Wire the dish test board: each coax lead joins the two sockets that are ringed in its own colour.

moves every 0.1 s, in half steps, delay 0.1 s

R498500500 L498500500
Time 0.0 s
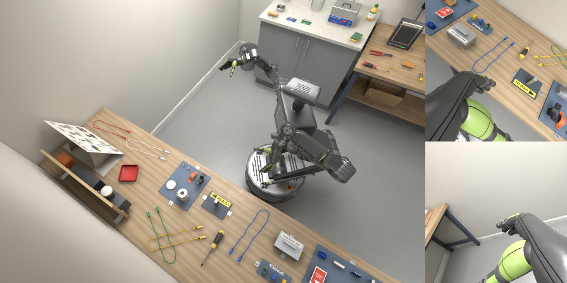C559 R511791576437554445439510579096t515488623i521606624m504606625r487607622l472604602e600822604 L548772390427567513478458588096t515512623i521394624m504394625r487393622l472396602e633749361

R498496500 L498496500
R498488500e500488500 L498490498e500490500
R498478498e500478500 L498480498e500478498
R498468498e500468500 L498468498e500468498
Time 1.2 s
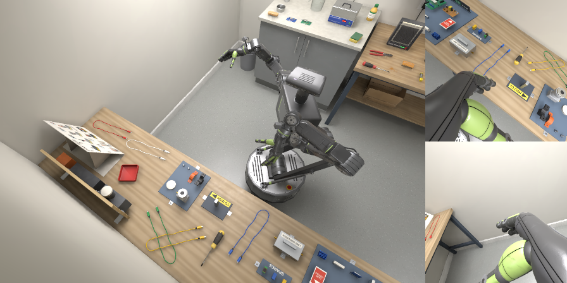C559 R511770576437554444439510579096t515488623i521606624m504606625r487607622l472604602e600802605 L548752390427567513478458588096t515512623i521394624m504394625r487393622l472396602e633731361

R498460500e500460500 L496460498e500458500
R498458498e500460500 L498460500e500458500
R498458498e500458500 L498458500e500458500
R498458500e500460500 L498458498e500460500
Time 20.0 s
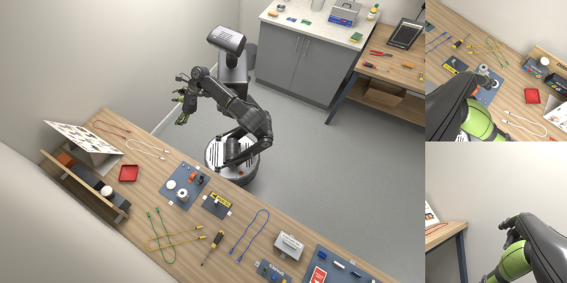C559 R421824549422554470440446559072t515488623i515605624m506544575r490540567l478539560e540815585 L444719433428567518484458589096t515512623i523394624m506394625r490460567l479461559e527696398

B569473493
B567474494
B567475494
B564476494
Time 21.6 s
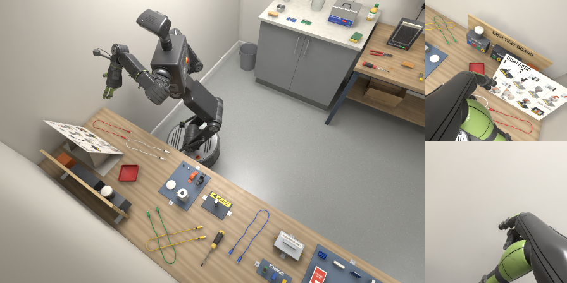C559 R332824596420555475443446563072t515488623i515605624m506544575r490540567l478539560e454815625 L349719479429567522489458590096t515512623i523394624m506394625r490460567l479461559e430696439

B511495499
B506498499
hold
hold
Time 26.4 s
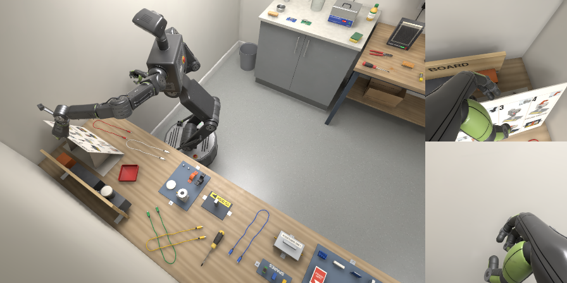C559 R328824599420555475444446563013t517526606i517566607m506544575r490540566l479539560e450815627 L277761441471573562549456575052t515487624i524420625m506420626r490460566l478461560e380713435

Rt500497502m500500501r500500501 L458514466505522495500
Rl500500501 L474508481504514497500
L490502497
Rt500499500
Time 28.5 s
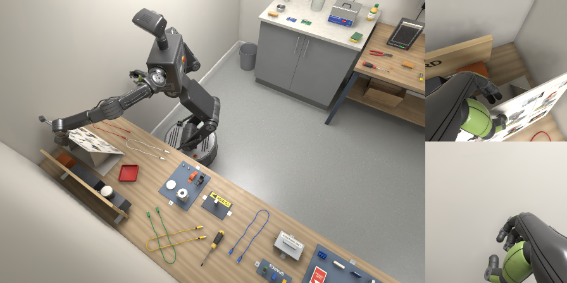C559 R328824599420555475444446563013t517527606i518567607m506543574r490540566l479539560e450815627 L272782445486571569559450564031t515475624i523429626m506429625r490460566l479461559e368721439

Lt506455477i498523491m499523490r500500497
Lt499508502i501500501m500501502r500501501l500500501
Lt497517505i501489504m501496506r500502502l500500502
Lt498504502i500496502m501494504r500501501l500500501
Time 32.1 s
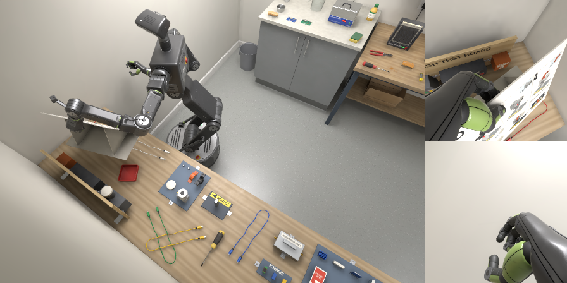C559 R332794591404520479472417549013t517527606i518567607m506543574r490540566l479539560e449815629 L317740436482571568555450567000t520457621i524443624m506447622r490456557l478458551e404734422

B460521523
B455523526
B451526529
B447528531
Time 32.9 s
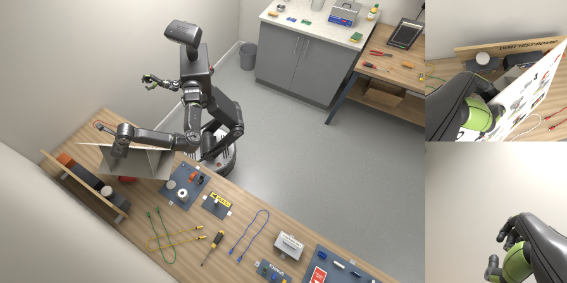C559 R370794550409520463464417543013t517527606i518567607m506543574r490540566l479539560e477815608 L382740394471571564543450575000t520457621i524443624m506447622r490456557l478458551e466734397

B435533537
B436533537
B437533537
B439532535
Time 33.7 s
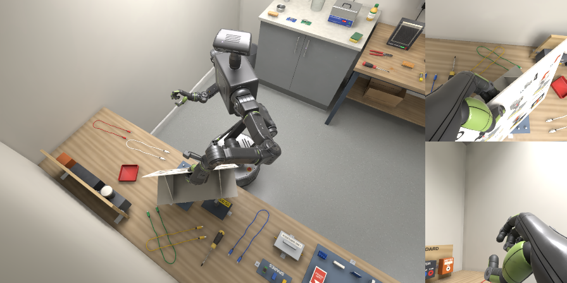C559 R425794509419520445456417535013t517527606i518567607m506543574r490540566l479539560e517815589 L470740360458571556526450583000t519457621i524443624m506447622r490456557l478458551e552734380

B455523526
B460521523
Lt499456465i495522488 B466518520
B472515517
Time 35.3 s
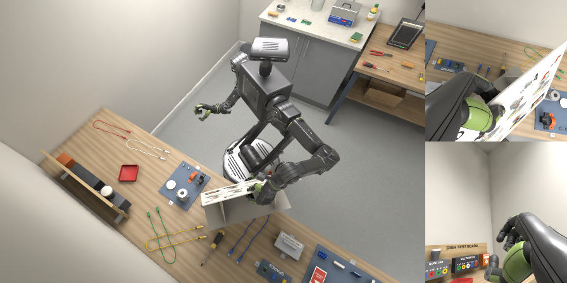C559 R463794475429520432451417527013t517527606i518567607m506543574r490540566l479539560e543815569 L531740335449571549512450586000t519457621i524443624m506447622r490456557l478458551e612734369

B503543520
B503547522
B503550524
B503553526
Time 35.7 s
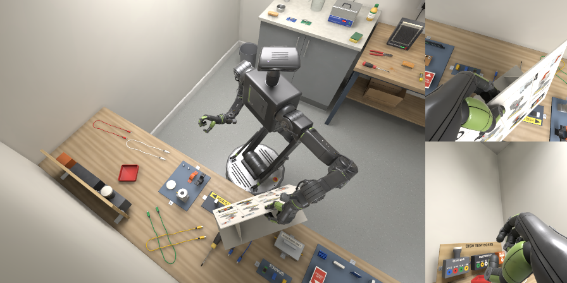C559 R472794451434520428449417524013t517527606i518567607m506543574r490540566l479539560e546815551 L549740315446571545507450586000t519457621i524443624m506447622r490456557l478458551e627734356

B504556528
B504558528
B504560529
B503562530
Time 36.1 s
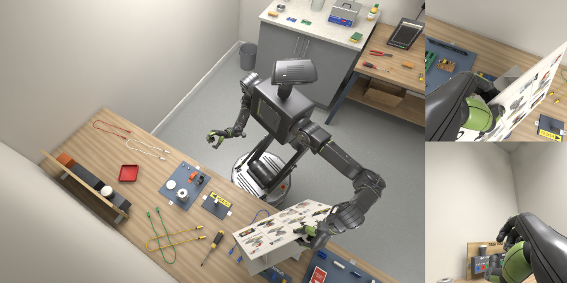C559 R485794421440520423448417520013t517527606i518567607m506543574r490540566l479539560e551815527 L573740292443571541500450587000t519457621i524443624m506447622r490456557l478458551e648734339

B503562530
B504563530
B504562530
B504563531
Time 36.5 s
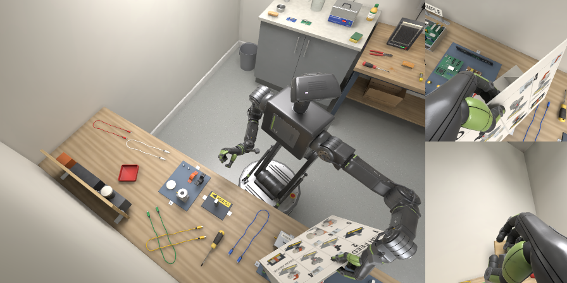C559 R504794389447520417446417515013t517527606i518567607m506543574r490540566l479539560e559815502 L603740269439571535492450586000t519457621i524443624m506447622r490456557l478458551e673734323

B504562530
B504559528
B503558528
B503555527
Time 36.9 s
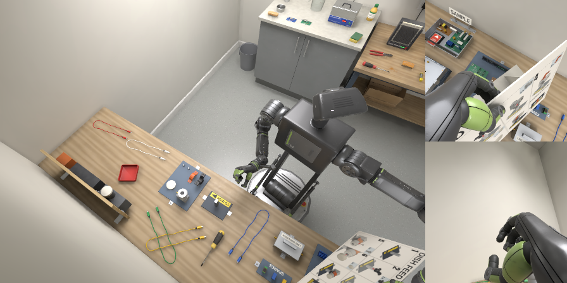C559 R524794360455520413445417510013t517527606i518567607m506543574r490540566l479539560e569815476 L634740249436571530484450585000t519457621i524443624m506447622r490456557l478458551e699734309

B503553526
B504550524
B504546522
B503542520
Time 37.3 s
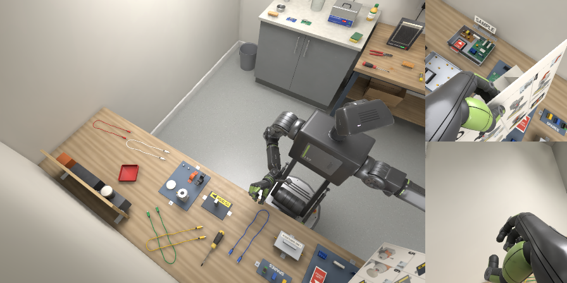C559 R544794337461520410444417506013t517527606i518567607m506543574r490540566l479539560e580815456 L662740234434571525478450584000t519457621i524443624m506447622r490456557l478458551e722734299

B502538518
B502533516
B502528514
B502524512
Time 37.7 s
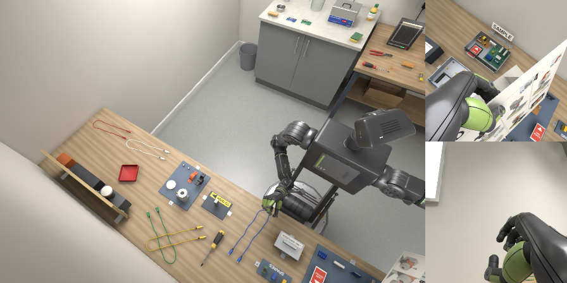C559 R559794321466520408444417503013t517527606i518567607m506543574r490540566l479539560e589815441 L682740225433571521473450582000t519457621i524443624m506447622r490456557l478458551e740734292

B502519509
B501513506
B501508504
hold
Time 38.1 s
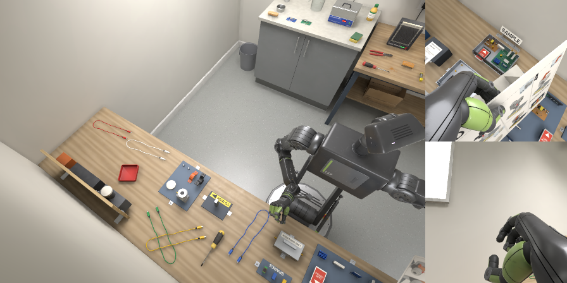C559 R566794314468520407444417501013t517527606i518567607m506543574r490540566l479539560e594815434 L691740221433571520471450582000t519457621i524443623m506447622r490456557l478458551e748733289

hold
R494500501500502498500
R474508497503512490500
R449518490508526481500e542518457
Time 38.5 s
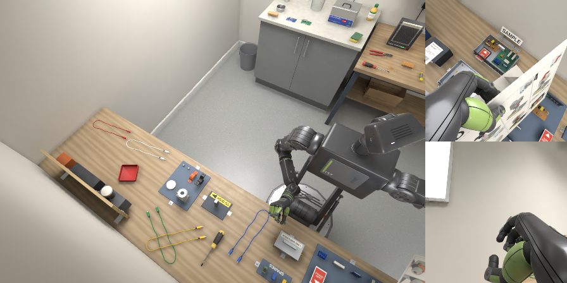C559 R564794314467520408443418502013t517527606i518567607m506543574r490540566l479539560e594815433 L691740221433571519471450582000t519457621i524443624m506447622r490456557l478458551e749734289

R422526482512540469500e523524432
R404532480515548460500e487526408
R400536479518552454500e469522393
R406536480520550452500e460514382
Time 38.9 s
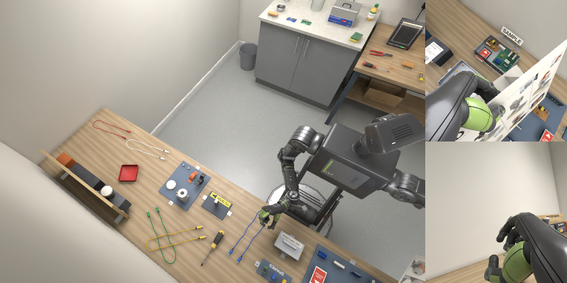C559 R546801310449538423427433516013t517527606i518567607m506543574r490540566l479539560e598820420 L692740221432571519471450582000t519457621i524443623m506447622r490456557l478458551e749734289

R414536479518550450500e453504375
R420538480515548447500e445492376
R420546482513546445500e436478383
R419554484511544445500e435468395
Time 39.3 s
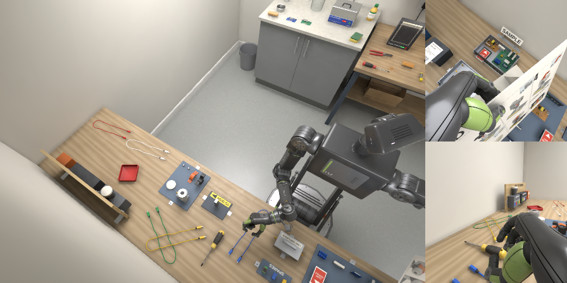C559 R528811306446566449416461538013t517527606i518567607m506543574r490540566l479539560e587821394 L691740221433571519471450582000t519457621i524443624m506447622r490456557l478458551e749734289

R417564486509542445500e452464403
R419572486507536446500e469462411
R435566490504528456500e477466431
R452550494500520470500
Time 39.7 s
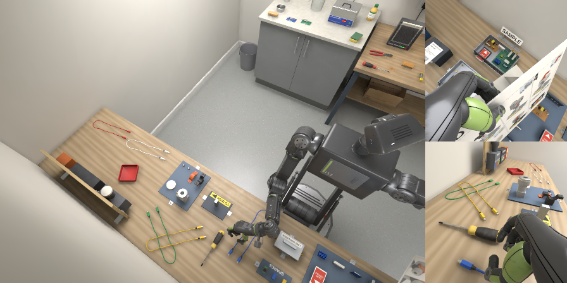C559 R512826303465587466421492561013t517527606i518567607m506543574r490540566l479539560e576814373 L691740221433571519471450582000t519457621i524443623m506447622r490456557l478458551e749734289

R476526499500510484500
R492506503
R498498504500500500500
hold
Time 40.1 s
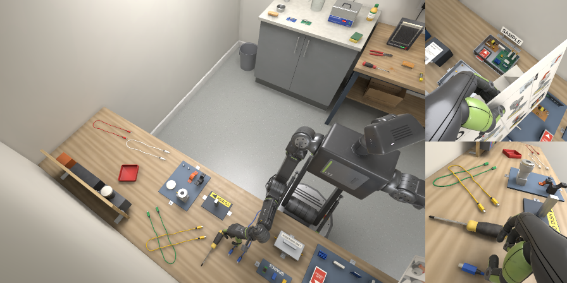C559 R507832303472591468425500566013t517527606i518567607m506543574r490540566l479539560e574810367 L691740221433571520471450582000t519457621i524443623m506447622r490456557l478458551e749734289

R502500498t500498500i500502500
R509516479500498500500
R517534460500496500500t500499500
R511548459e492488483
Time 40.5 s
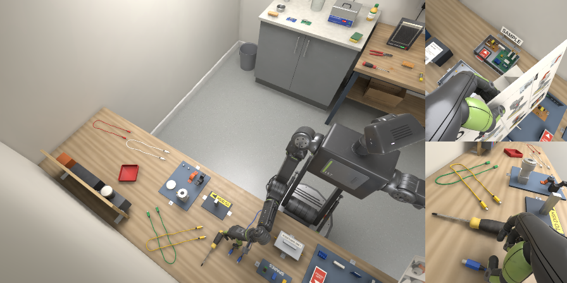C559 R509836298473591468424500565016t517525606i518568607m506543574r490540566l479539560e575809364 L691740221433571520471450582000t519457621i524443624m506447622r490456557l478458551e749734289

R498554469e481486488
R488546484e487488490
R491532493
R496518499
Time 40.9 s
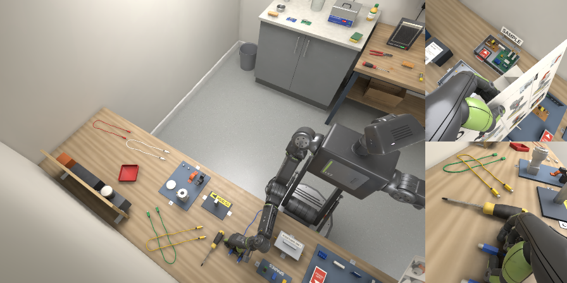C559 R509844293473591468424500565015t517526605i518568607m506543574r490540566l479539560e572807363 L691740221433571520471450582000t519457621i524443624m506447622r490456557l478458551e749734289

Ri499500501
Rt499499502
hold
Ri499501501
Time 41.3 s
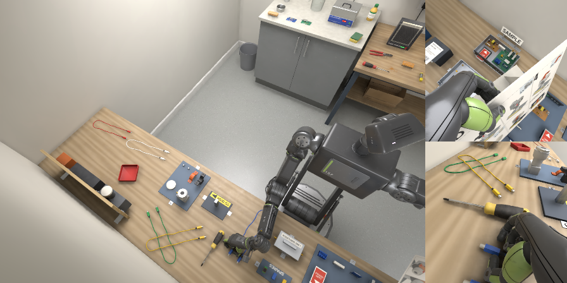C559 R508844292472590467423500564015t517526605i517568607m506543574r490540566l479539560e572806362 L692740221432571519471450582000t519457621i524443623m506447622r490456557l478458551e749734289

R502510502t500505500i500495499m500500499r500500499l500500499
R504504501t501511498i502490497m500500497r500500497l500500497
R502502500t501515495i502486494l501500497
Rt501513496i502489496m500500497r500500497
Rt501509497i502492497m500500497r500500497l501501498
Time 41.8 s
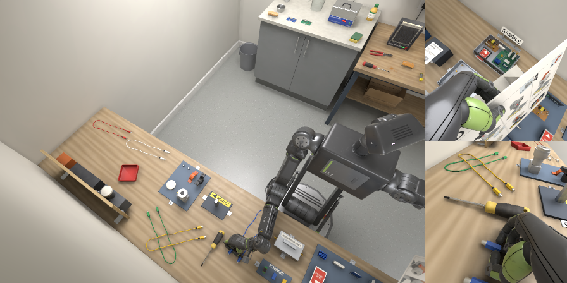C559 R509845292473591468423500564002t518535603i519560604m506543571r490540564l479539557e572806362 L691740221433571520471450582000t519457621i524443623m506447622r490456557l478458551e749734289

Rt501509497m500500497r500500497l501500498
R501500504t501510496i502490497m500500497r500500497l500500498
Rt500511495i501488496m500500497r500500497l500500498
Rt501512494i501487494m500500497l500500498
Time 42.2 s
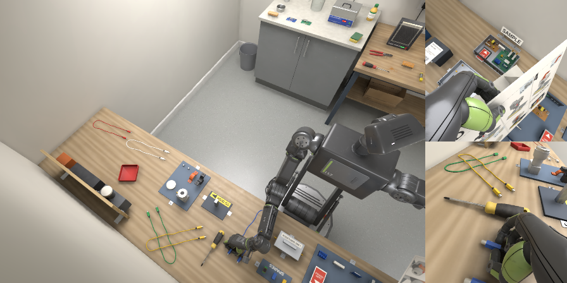C559 R509845292473591468424500564001t519536604i520560605m506543568r491540560l479539555e572806362 L691740221433571519471450582000t519457621i524443623m506447622r490456557l478458551e749734289

hold
Rt501512493m500501498r499501498l500501498 Li495521489
hold
hold
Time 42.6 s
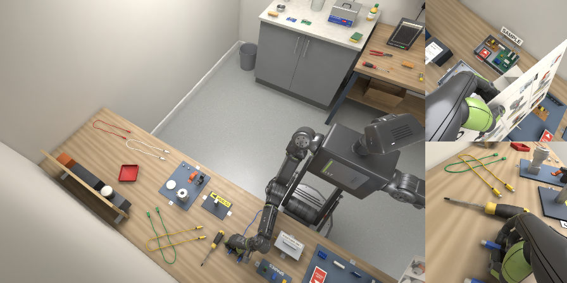C559 R509844292473591468424500564000t518536605i519560606m506544564r490540558l479540552e572806362 L691740221433571520471450582000t519457621i524443624m506447622r490456557l478458551e749734289

Rm500501498r500502499l500501499
hold
hold
R505470509t502520487i503481488m500500501
R509434511498500502500t504527479i506474480
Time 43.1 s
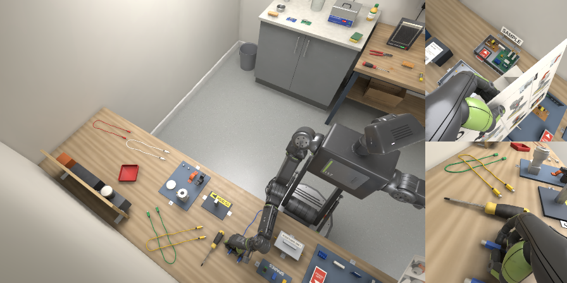C559 R509844292473591468424500564001t518537605i519560606m506545562r490542556l478541551e572806362 L691740221433571520471450582000t519457621i524443624m506447622r490456557l478458551e749734289

R505396509493500505500t505528478i506474479r500501500
R501376504491500509500t504529476i506472477
R498364500491500511500t505529477i507472477m500500499e480480481
R497364496491500511500e475472475
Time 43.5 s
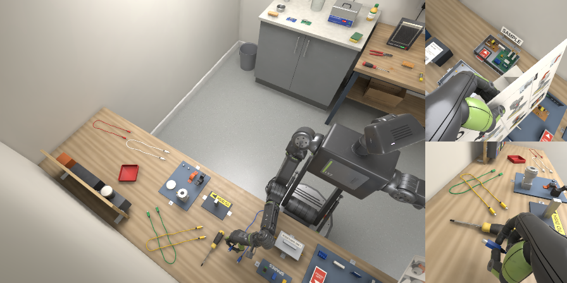C559 R510821293469588463424499564000t518538605i518560607m506545563r490543556l478541551e572806362 L691740221433571520471450582000t519457621i524443624m506447622r490456557l478458551e749734289

R497364496488500513500e476466469
R496364498488502513500e478460467
R494366497488502513500e476454463
R495366495488500513500e475450461
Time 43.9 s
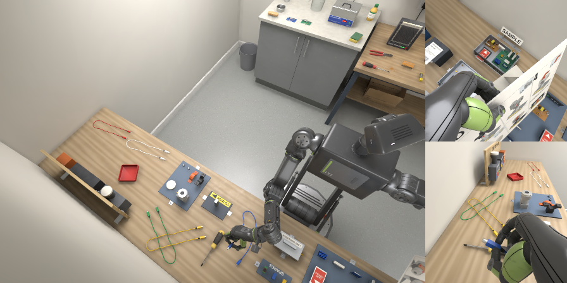C559 R508791291460581457424498565000t518539605i518560607m506545562r490543556l478541551e566799356 L691740221433571520471450582000t519457621i524443624m506447622r490456557l478458551e749734289

R495364495486500512500e475444459
R494364497486500512500i507471475e477438461
R494362497486500514500e477432461
R495364495486500514500e478428463
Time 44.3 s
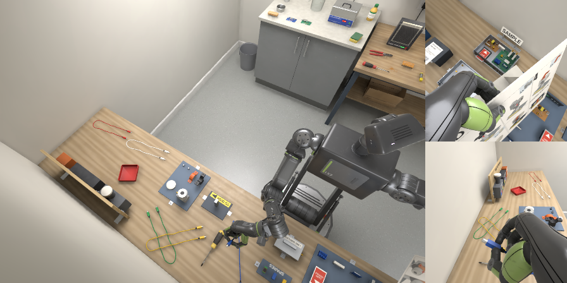C559 R507762289453572450424497565000t518539605i518560607m506545562r490543556l478541551e561787348 L691740221433571520471450582000t519457621i524443624m506447622r490456557l478458551e749734289

R495366495486500514500e482424466
R494366497486500514500e486420468
R494366497486500514500e488414470
R495366495486500514500
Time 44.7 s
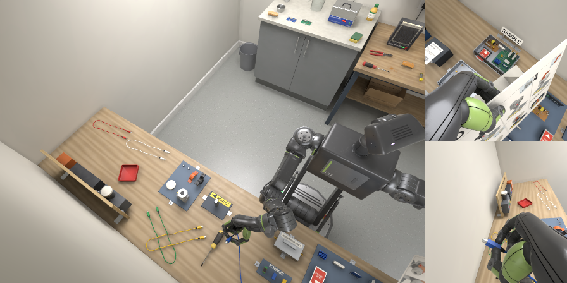C559 R505732287446562443425495566000t518539605i518560607m506545562r490543556l478541551e556771340 L691740221433571520471450582000t519457621i524443624m506447622r490456557l478458551e749734289

R493364495486500516500
R492364497486500516500
R492364497486500516500e497406492
R494364497486498516500e490396503
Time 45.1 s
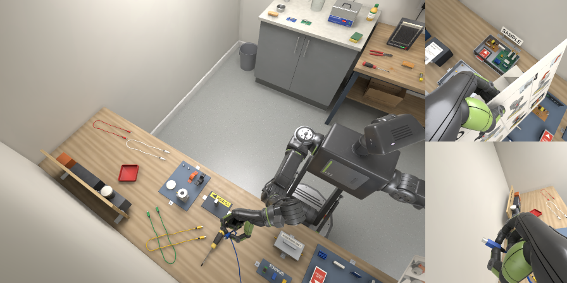C559 R504703285440549437426493566000t518539605i518561607m506545562r490543556l478541551e555751335 L691740221433571520471450582000t519457621i524443624m506447622r490456557l478458551e749734289

R492366499486500514500e497392508
R492364499486500514500e511390507
R492368499486498514500e523394511
R492372503486496514500t504527478i507470474e517394524
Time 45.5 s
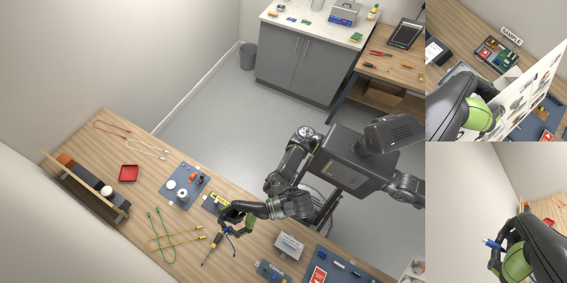C559 R502674283435537433426491567000t518539605i518561608m506545562r490543556l478541551e555728336 L691740221433571519471450582000t519457621i524443624m506447622r490456557l478458551e749734289

R483410522489492509500e496434530
R473448541491490505500
R478480533
R490494515498496502500
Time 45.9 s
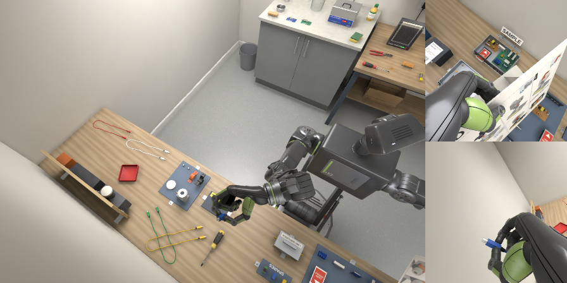C559 R499656287437528427423492564000t518539605i518561608m506545562r490543556l478541551e555713342 L691740221433571519471450582000t519457621i524443624m506447622r490456557l478458551e749734289

hold
hold
hold
hold
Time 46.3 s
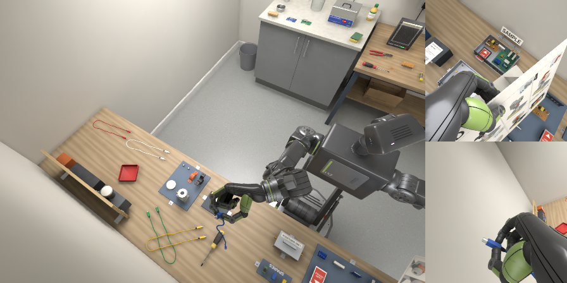C559 R499656287438527427422491563000t518540605i518561608m506545562r490543556l478541551e554714342 L691740221433571520471450582000t519457621i524443624m506447622r490456557l478458551e749734289

R497500508t505525479i508470472
R497500508
hold
hold
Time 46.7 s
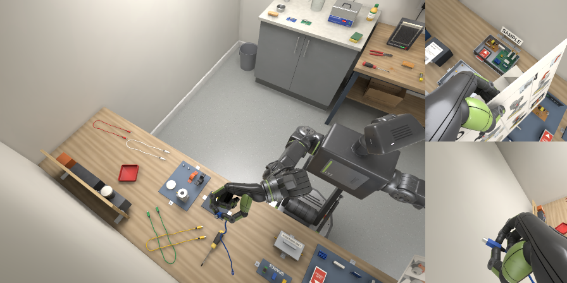C559 R498656288438527427423492563000t519540605i518561607m506545562r490543556l478541551e554714342 L691740221433571520471450582000t519457621i524443624m506447622r490456557l478458551e749734289

hold
hold
Ri508470474 B500497501
R499498506 B499491502
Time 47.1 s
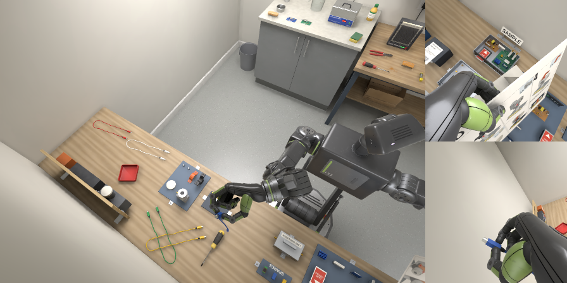C559 R499656288438527427423491563000t519539605i518561607m506545562r490543556l478541551e554714342 L691740221433571520471450582000t519457621i524443624m506447622r490456557l478458551e749734289

B498484504
B498477505
B498471505
B497465506
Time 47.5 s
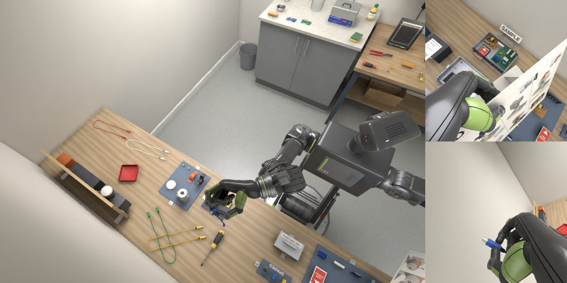C559 R494656291438527426422491562000t519539605i518561606m506545562r490543556l478541551e549714346 L688740226432571519470450581000t519457621i524443624m506447622r490456557l478458551e746734294

B496460508
B496455509
B496451510
B495447510
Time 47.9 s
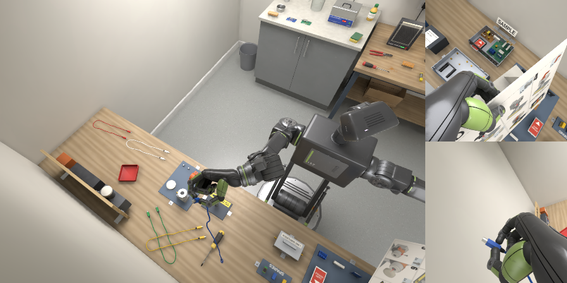C559 R482656299440527425420491560000t519539606i518561606m506545562r490543556l478541551e537714354 L677740239432571517468450581000t519457621i524443624m506447622r490456557l478458551e735734307

B495442511
B495438512
B495435513
Rt503527477i508471476 B494433513
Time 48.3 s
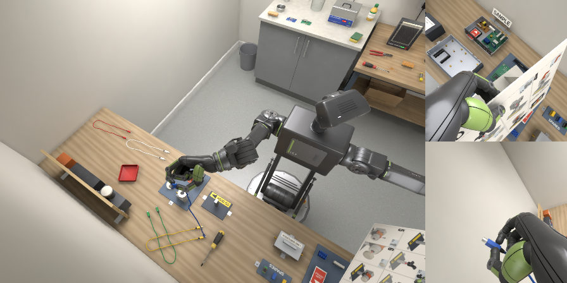C559 R465656309443527422418491557000t519539606i518561606m506545562r490543556l478541551e519714366 L662740256431571515465450579000t519457621i524443624m506447622r490456557l478458551e718734326

B494431514
B494429515
B494427515
B494427514
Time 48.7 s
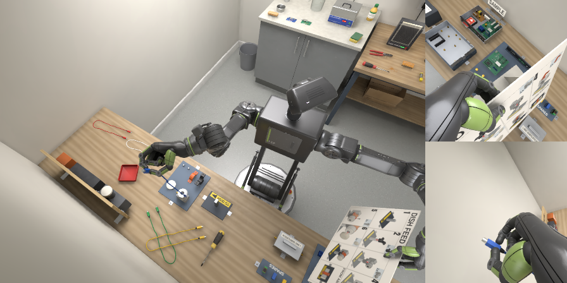C559 R445656321446527420416491553000t519539606i518561606m506545562r490543556l478541551e496714380 L644740277431571512462450578000t519457621i524443624m506447622r490456557l478458551e697734348

B494426514
B494427514
B494428514
B494429514
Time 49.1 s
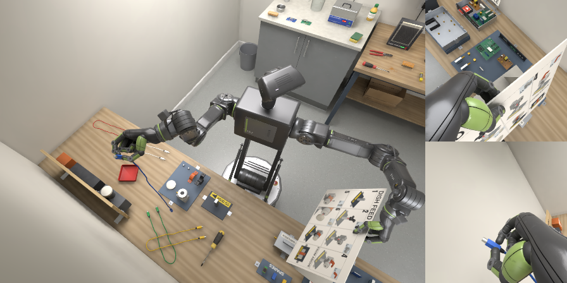C559 R422657333450527418414492550000t519539606i518561606m506545562r490543556l478541551e472714394 L623740297430571509459450576000t519457621i524443624m506447622r490456557l478458551e673734371

B494430514
B494434513
B494436513
Rt503527476i507471477 B495440512
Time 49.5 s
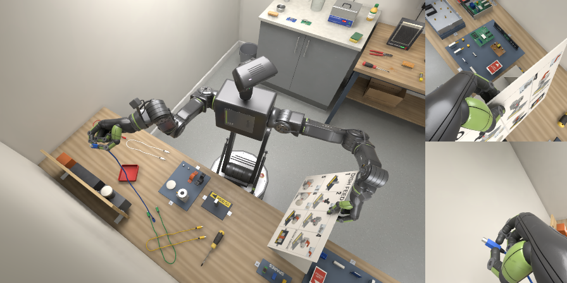C559 R402656343453527416412491546000t519539606i518561606m506545562r490543556l478541551e448714406 L604740315430571506456450574000t519457621i524443624m506447622r490456557l478458551e650734391

B495443511
B495447510
B496452510
B497457509
